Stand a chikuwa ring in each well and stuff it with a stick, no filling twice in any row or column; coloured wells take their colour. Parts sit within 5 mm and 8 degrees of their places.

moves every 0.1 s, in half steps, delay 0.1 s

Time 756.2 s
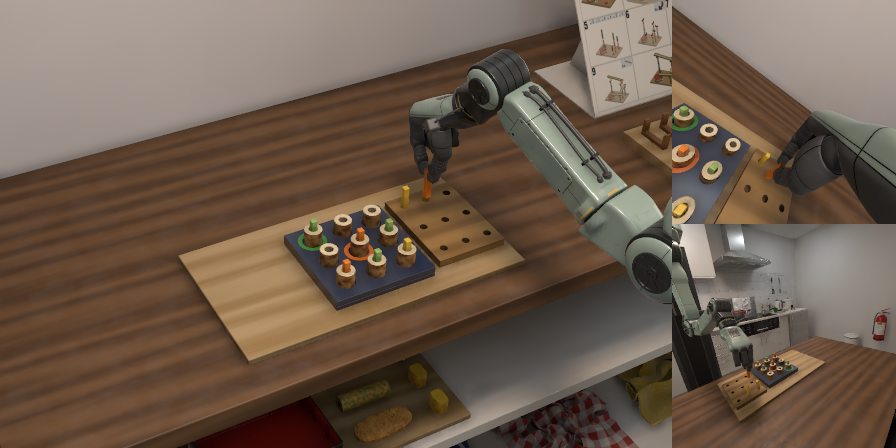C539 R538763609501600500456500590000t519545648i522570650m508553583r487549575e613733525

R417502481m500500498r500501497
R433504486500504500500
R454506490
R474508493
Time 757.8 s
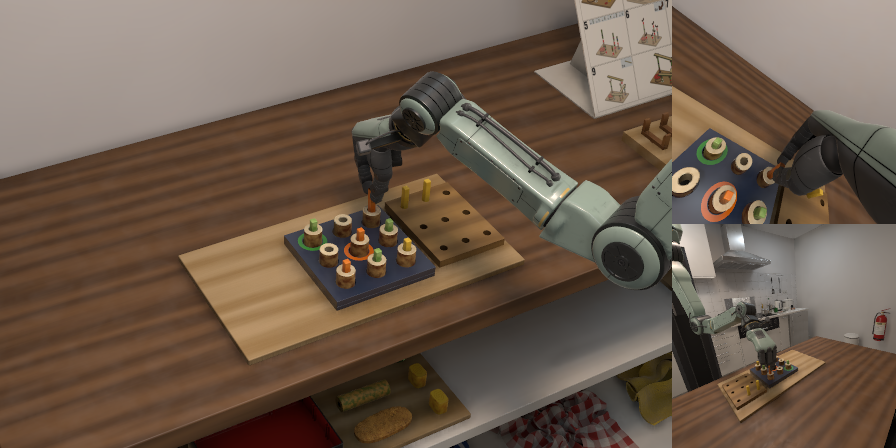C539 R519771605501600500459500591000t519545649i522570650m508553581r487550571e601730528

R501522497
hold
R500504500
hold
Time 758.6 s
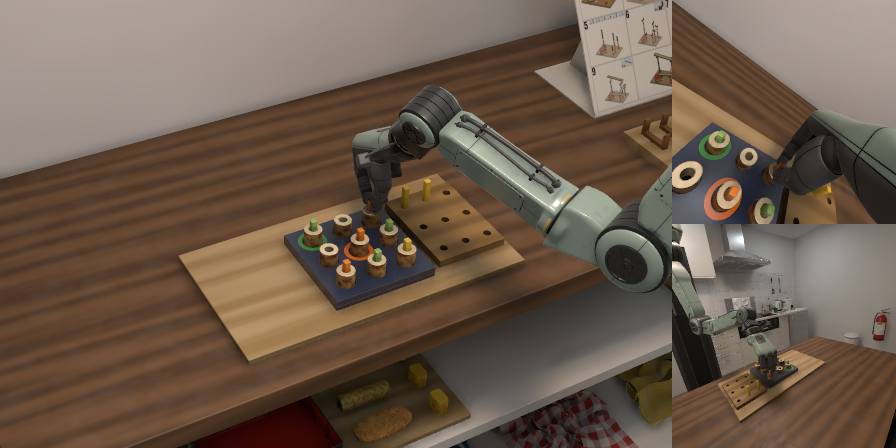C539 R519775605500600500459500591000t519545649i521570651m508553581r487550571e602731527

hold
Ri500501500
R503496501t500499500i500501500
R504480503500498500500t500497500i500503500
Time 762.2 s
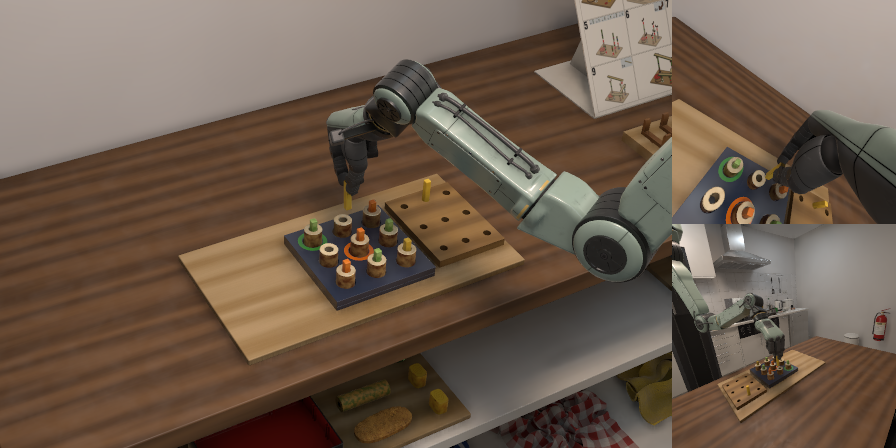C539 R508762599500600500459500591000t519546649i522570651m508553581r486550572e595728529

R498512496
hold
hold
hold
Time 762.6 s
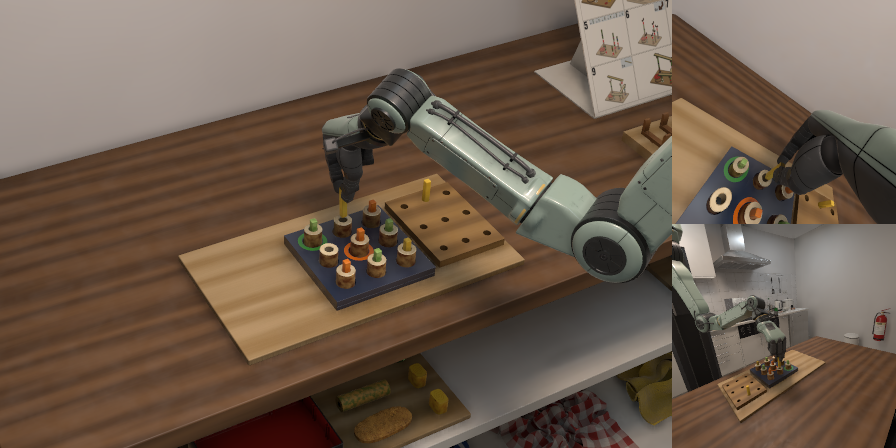C539 R507764598500600500459500591000t519546649i522570651m508553580r486551571e594728528

R503500496507500505500
R504502491514500509500
R504504491512500505500
R503506496
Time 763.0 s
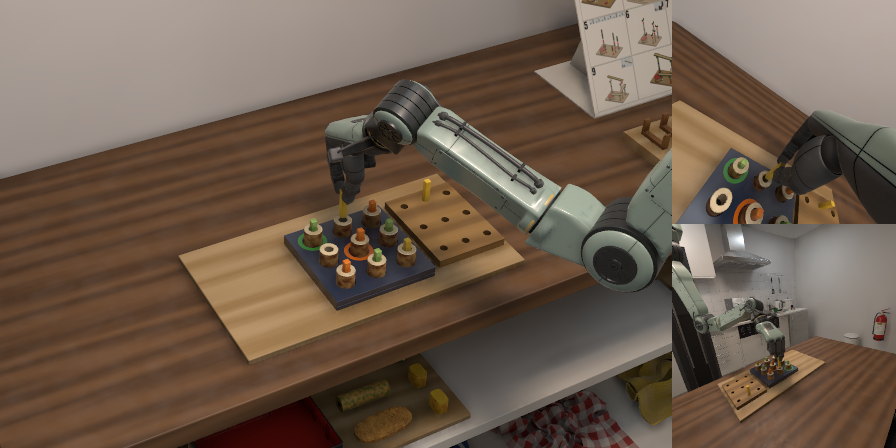C539 R507765597497600506459493591000t519546649i522570651m508553580r486551571e597729526

R500512500
R500522500
R500532500
R500536500
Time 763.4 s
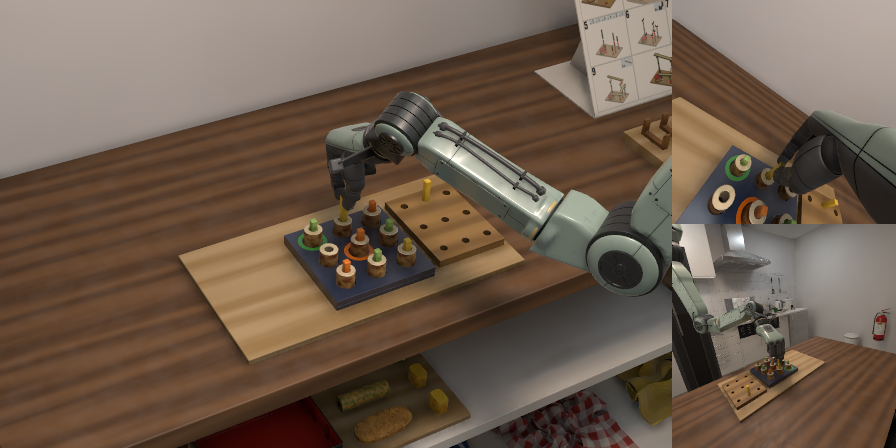C539 R507768597497600507460492591000t519546649i522570651m508553580r486551571e599730525

R500530500
R500522500
R500512500t502505499
hold
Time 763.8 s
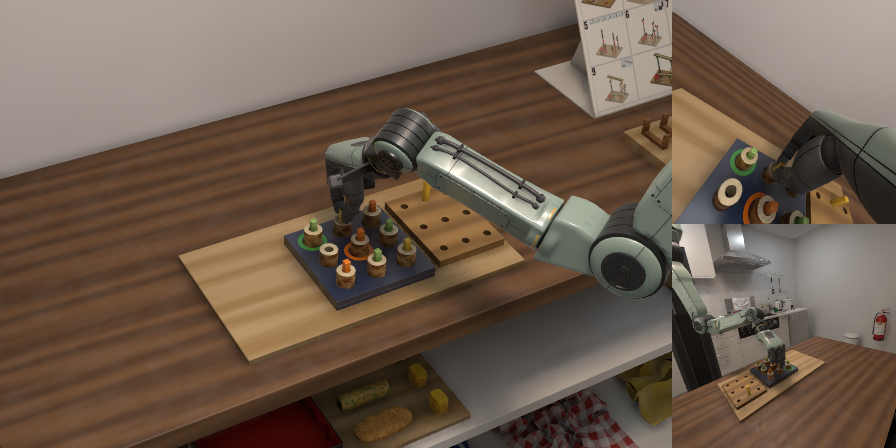C539 R507775597497600507460492591000t519546649i522570651m508553580r486551571e599730524

hold
hold
hold
Rt500503499i500497499
R501502502t499500500i500499500
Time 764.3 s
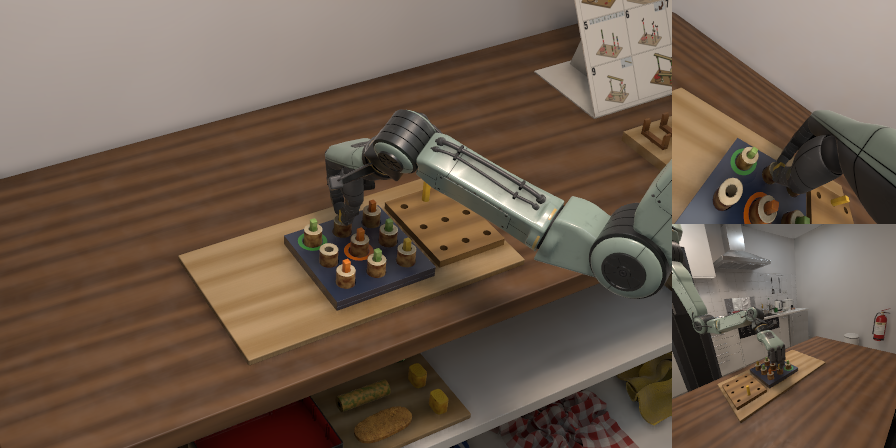C539 R507775597496600507460492591000t520545649i522570651m508553580r486551571e600730524

Rt500499500i500501500
R500502500
Rt501499500i500501500
R500496500t501499500i500502500
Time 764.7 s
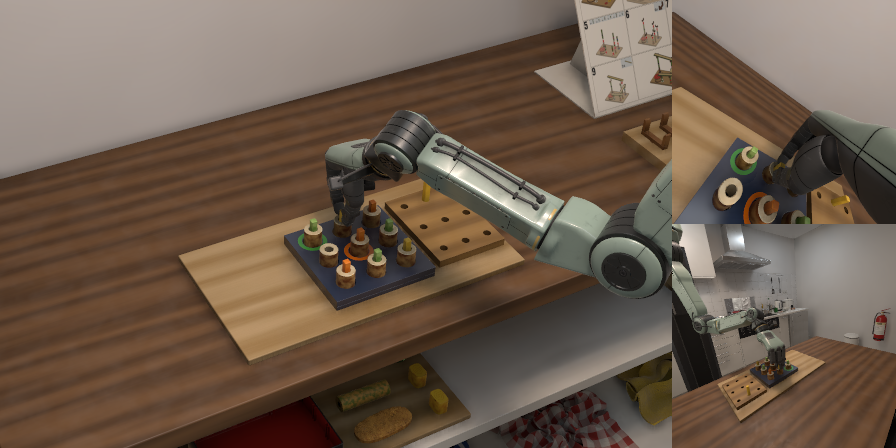C539 R507775597496600507460492591000t519544649i522571651m508553580r486551571e600730524

R504478503497498499500t500494500i499505500m500500501
R515464510497496499500t500491500i499508500m500500503r500499504
R541474530497496499500i499505500r500499506
R568490548496496497500m500500503r500499506
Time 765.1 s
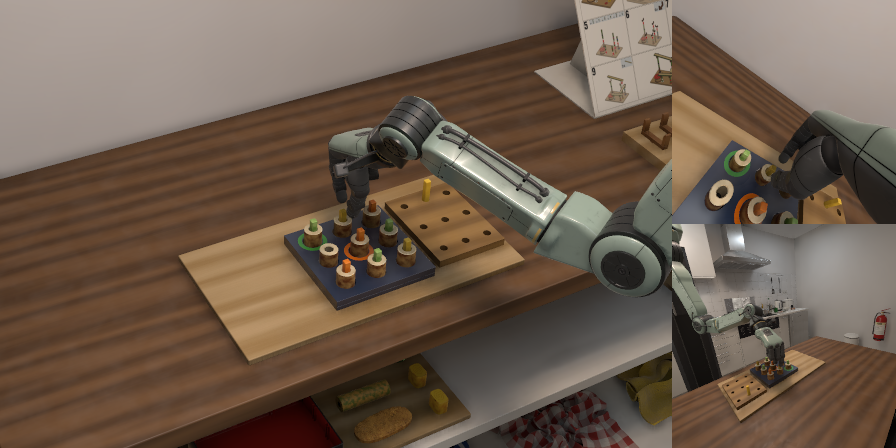C539 R510770599497600506458493590009t520537649i521577651m508553582r486550574e600730525

R582498556496496497500m500500503r501499504
R583500558496494497500
R580500557496494497500m500500503
R576500553496496497500m500500503r500500501
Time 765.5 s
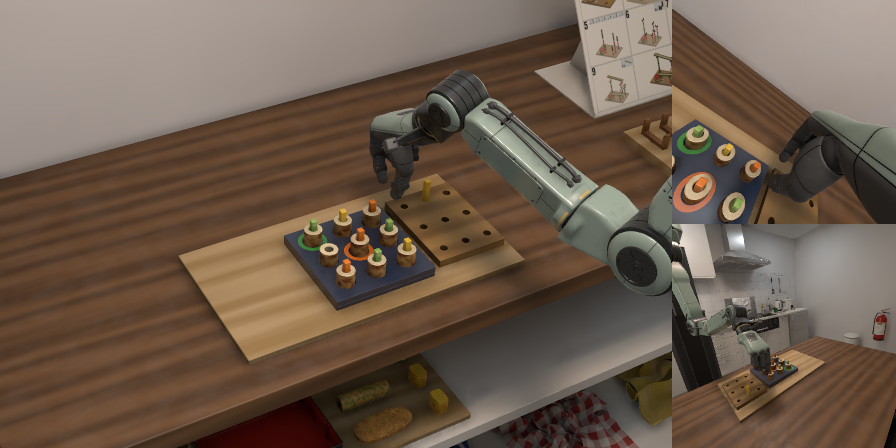C539 R528769611498600503454497589012t520535649i521578651m508553585r487549579e607732527

R565500545496496497500
R551502536496496497500m500500502
R534506525m500500502
R518512513
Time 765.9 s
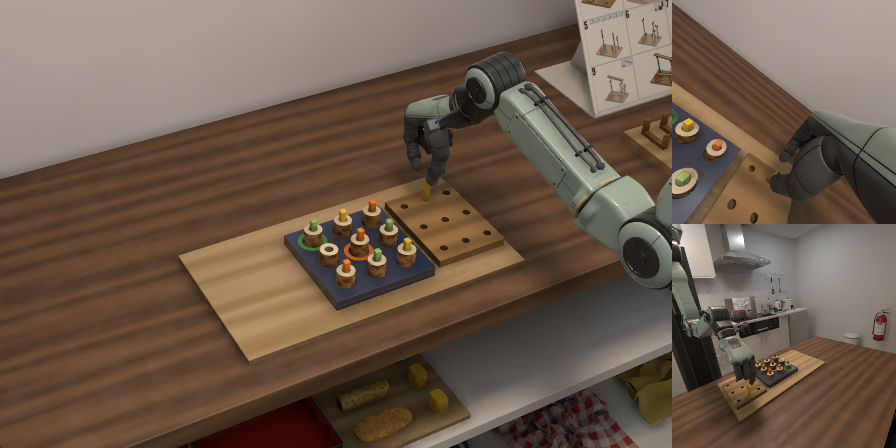C539 R541770621499600500451500587012t520535649i521578651m508553589r487549580e611732530

hold
hold
R500500500
hold
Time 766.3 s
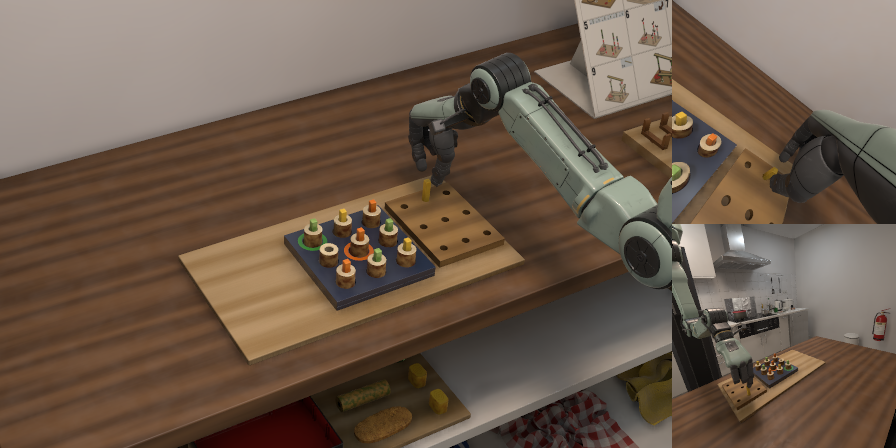C539 R542771622500600500451500587012t520535649i521578651m508553590r487549580e611732530

R500502500t500503500i501496500
R500510500t500506500i501493500
R500518500t500506500i501493500
R500522500t500506499i501493499
R498520501t500506500i501493500
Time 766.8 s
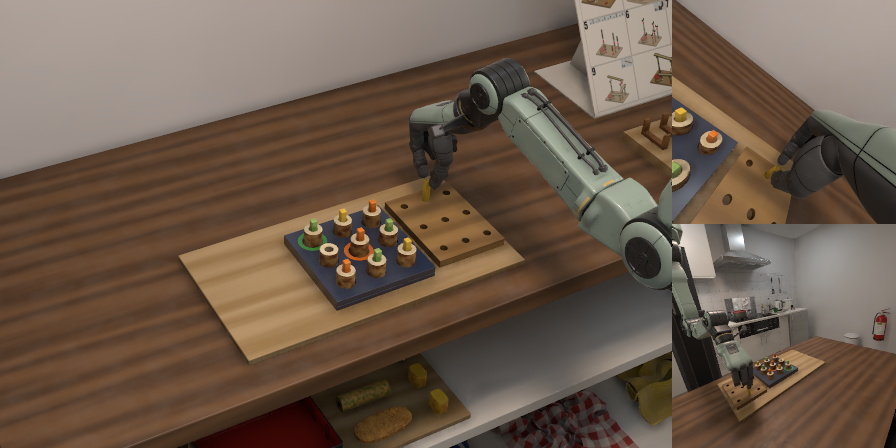C539 R542774622500600500451500587003t520540649i522571651m508553590r487549580e612732530

R500514500i500494500
R500508500t500501499i500498499
R500504500t500504498i500495497m500500497r500500498
R500498500m500499496r500500496
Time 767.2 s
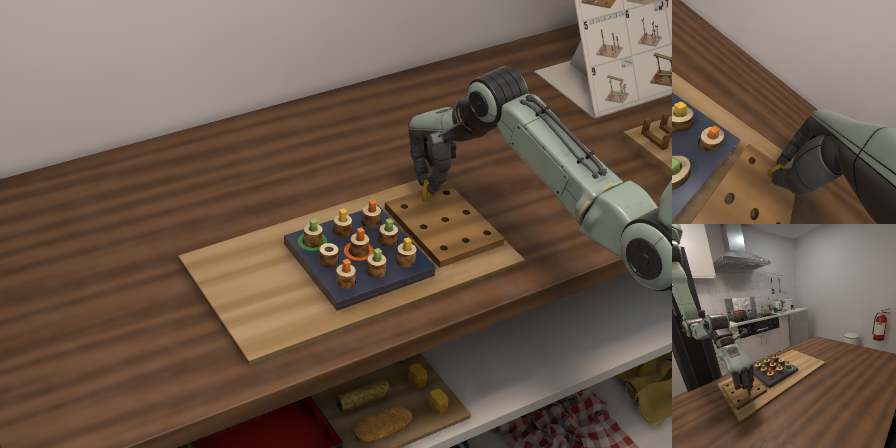C539 R542777622500600500451500587000t520542649i522568651m508553590r487549580e612732529

R500478500t500507498i501494498
R496456497m500500496r500500496
R484436483500502500500m500500496r500500497
R469428467500504500500t501506499m500500496r500500497
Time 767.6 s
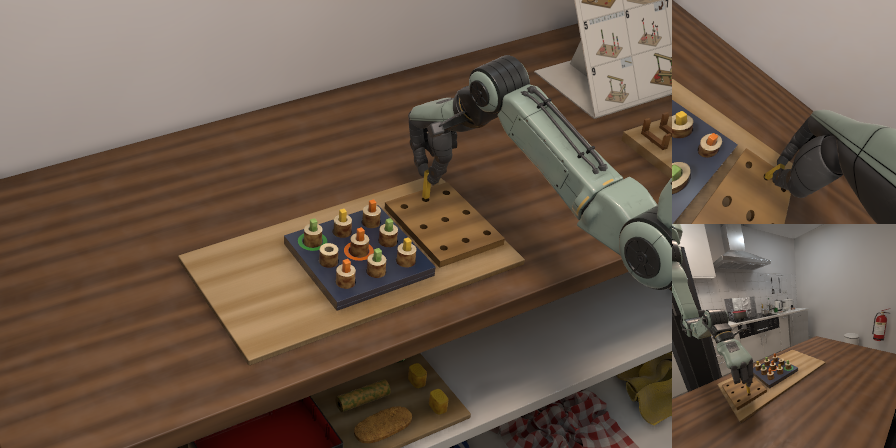C539 R542770621500600500452500588000t519543648i522567650m508552584r487549575e611732530

R449446450499504498500
R434472435499504498500m500501498r500501498
R428490428
R428496428498504501500
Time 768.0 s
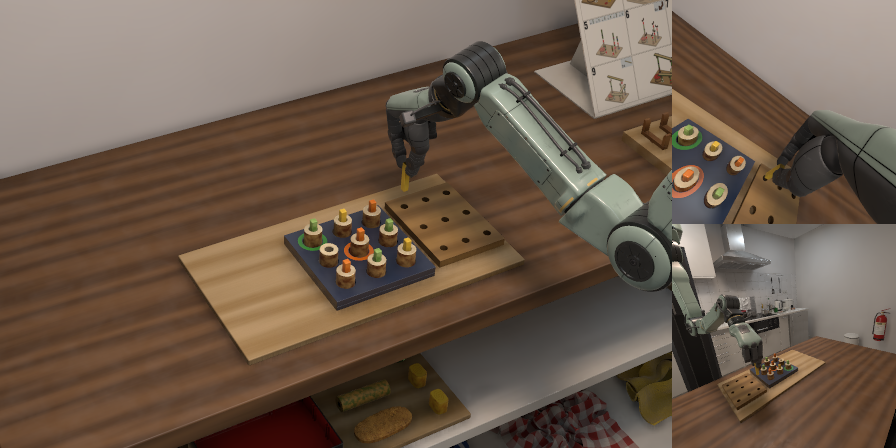C539 R530760609500600501454500589000t519543649i522568650m508553581r487549572e607732529

R429498427
R430500428500502500500
R431504430500504500500
R433504434
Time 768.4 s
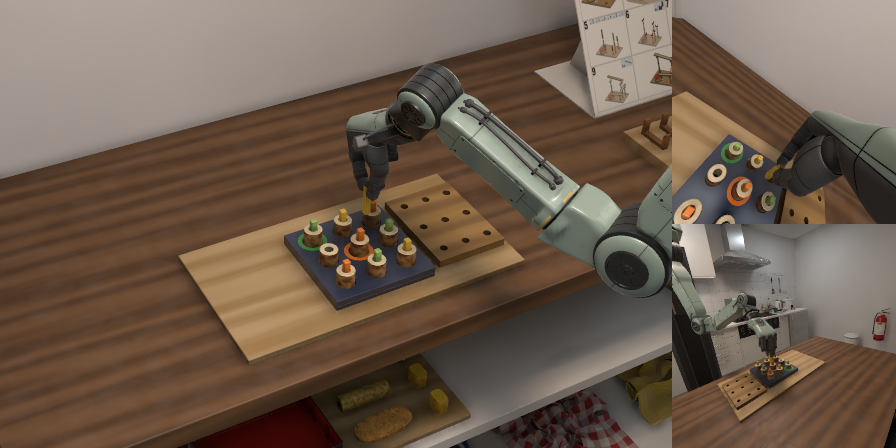C539 R514760593500600501457499590000t519543649i522568650m508553581r487550571e601731525

R442508442498502501500
R456514455498502501500
R474518473498502501500
R488516486
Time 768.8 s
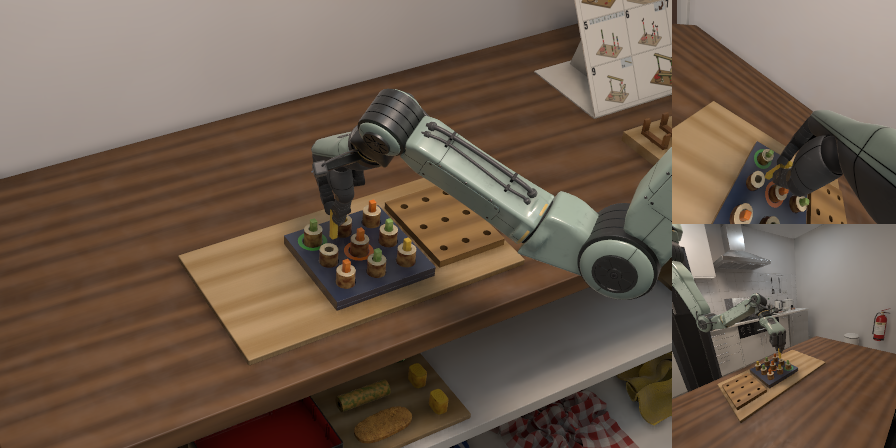C539 R502763581500600500459500591000t519543649i522568650m508553581r487550571e595729522

R495508496
R500504500500500500500
hold
hold
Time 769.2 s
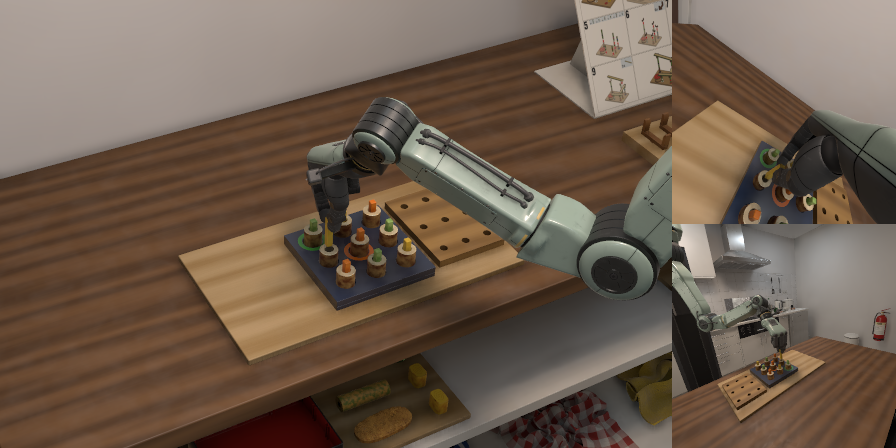C539 R501764580500600500459500591000t519543649i522568650m508553581r487550571e594729522

R502502499t503506498i501495499m500500499
R502506499
R502514499
R502520499
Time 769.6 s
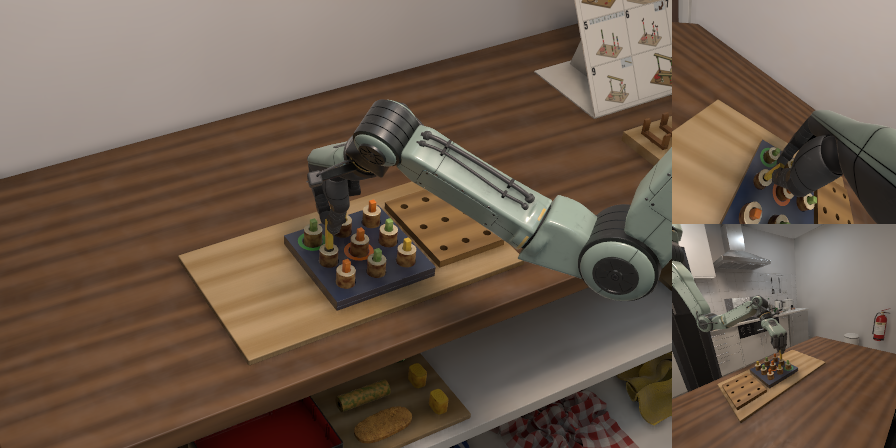C539 R502765580500600500459500591000t521544648i522568651m508553580r487550571e595729522

R500530500t500505499
R500536500
R500532500
R502522499
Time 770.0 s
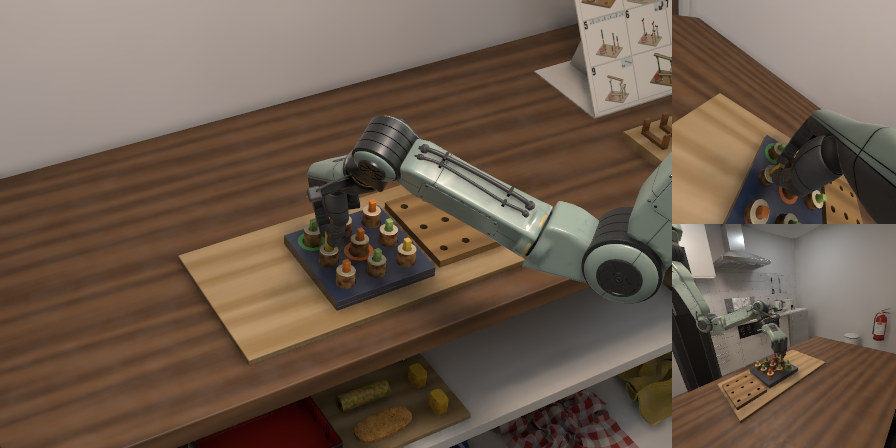C539 R502772580500600500459500591000t520543649i522568651m508553580r487550571e596730521

R502512499
hold
hold
hold
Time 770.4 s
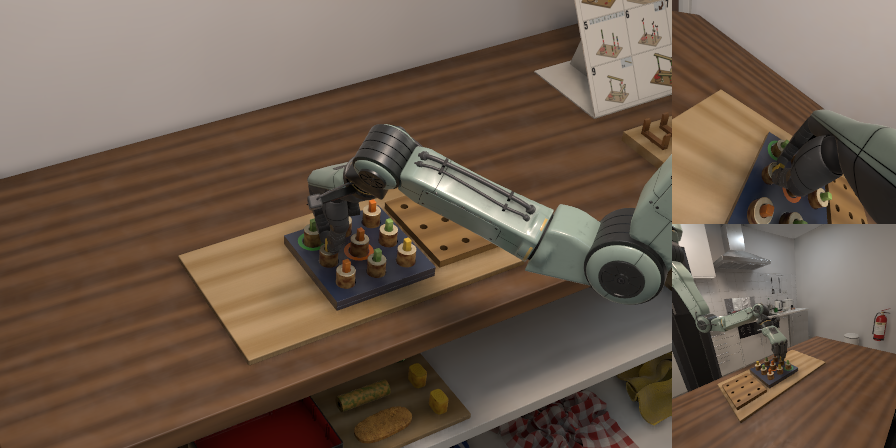C539 R502775580500600500459500591000t520543649i522568651m508553580r487550571e597730521

Rt500503499i500497499
R500502500t501500500i500499500
Rt500499500i500501500
R500502500
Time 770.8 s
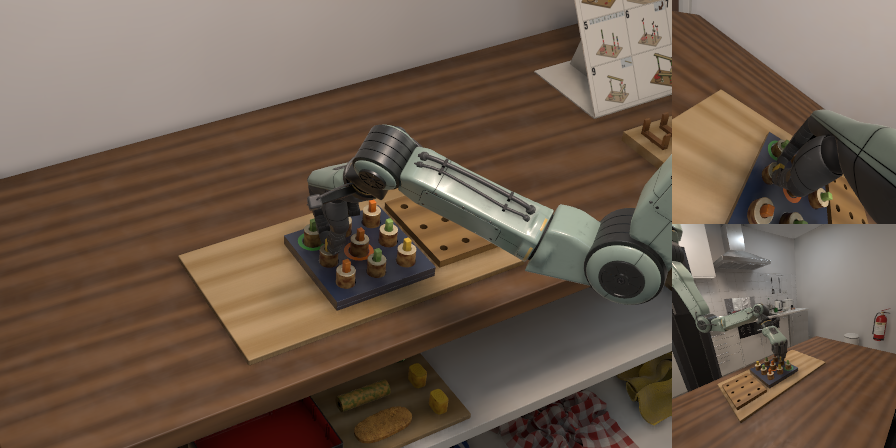C539 R502775580500600500459500591000t520542649i522569651m508553580r487550571e597730521

R500500500t500499500i500501500
R500496500t500499500i500502500
R500476500t500495500i499506500m500500501
R500452500t500492500i499508500m500499504r500499504
R507428496t500490500i499510500m500498505r500499506
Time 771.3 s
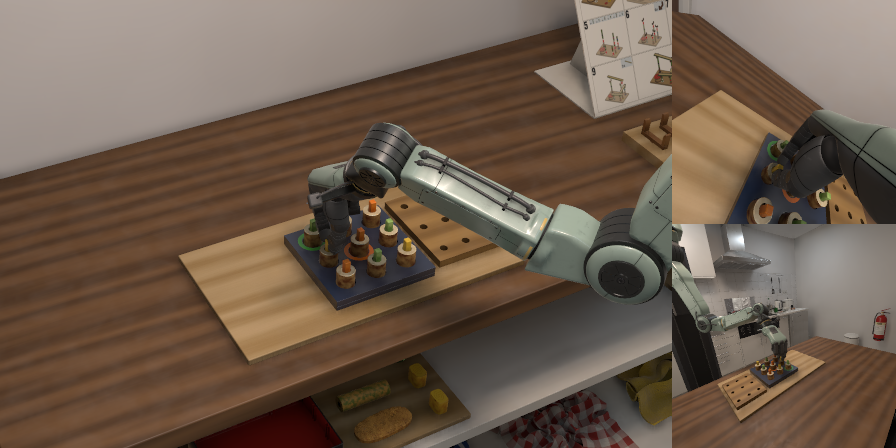C539 R502773580500600500459500591003t520540649i522571651m508553580r487550571e596730521

R516412492t500490500i499510500m500499505r500499506
R529410482t500491500i499509500m500499504r500500504
R541420476t500495500m500500503
R543438475m500500503r500500502
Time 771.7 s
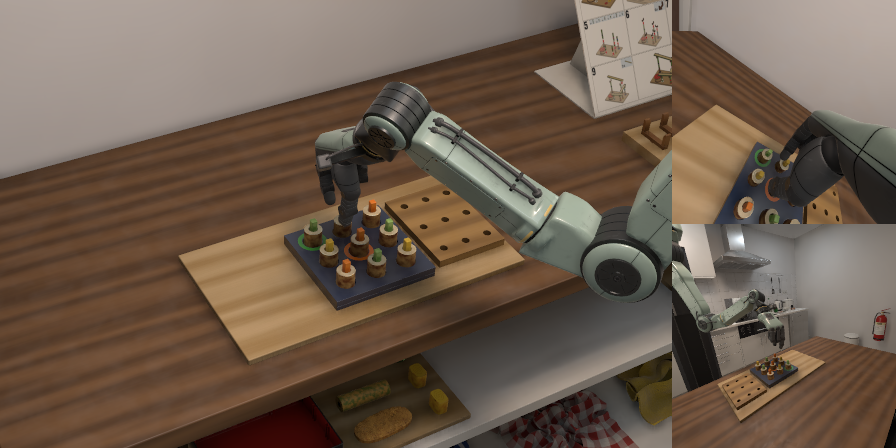C539 R505755578499600500459500591020t520528649i520584651m508552586r487549578e596730521

R540452477m500501502
R528468485
R518480491
R509492495
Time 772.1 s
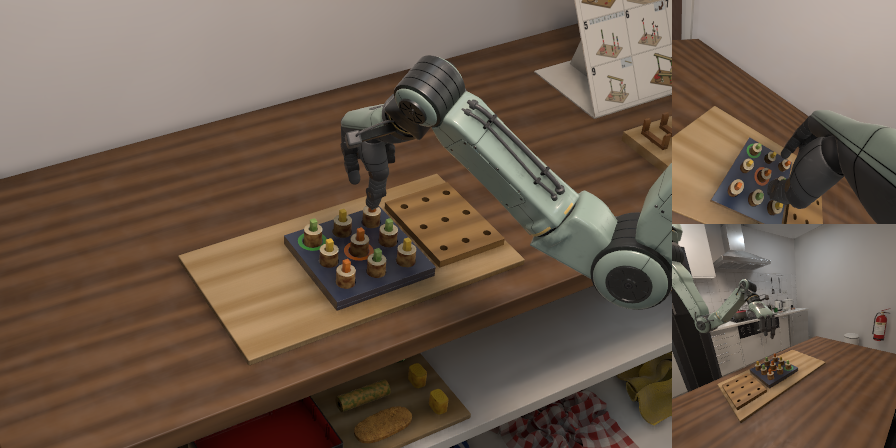C539 R514743573499600500459499591024t520526649i520587651m508552589r487549580e599731519

hold
hold
hold
hold
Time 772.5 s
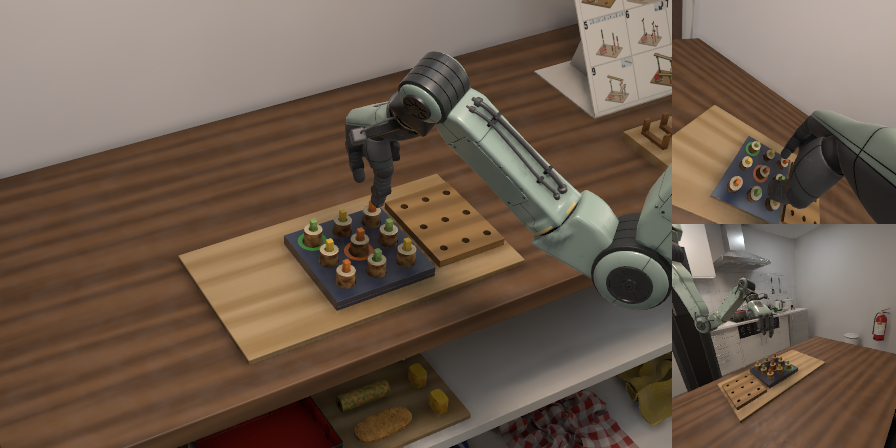C539 R515742572500600500459500591024t520526649i520587651m508552589r487549580e599731519

hold
hold
hold
hold
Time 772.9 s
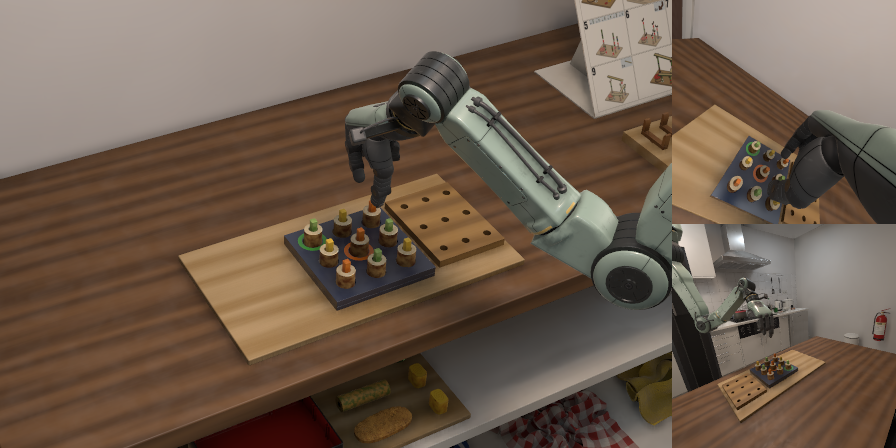C539 R515742572500600500459500591024t520526649i520587651m508552589r487549580e599731519

hold
hold
hold
hold
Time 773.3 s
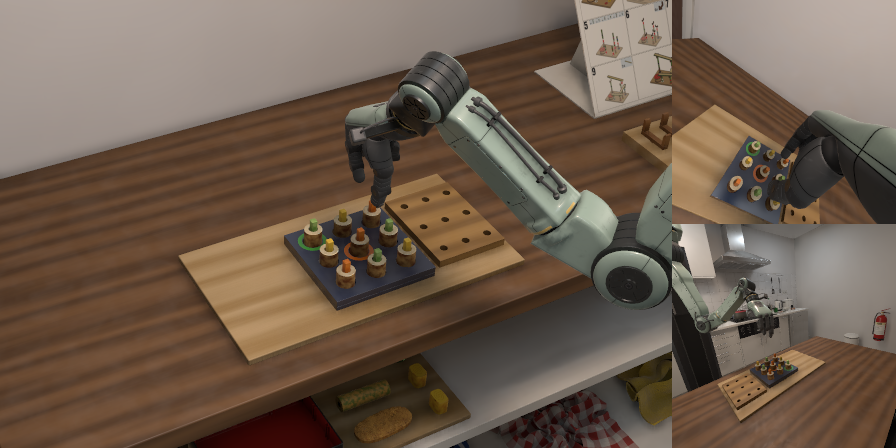C539 R515742572500600500459500591024t520526649i520587651m508552589r487549580e599731519

done
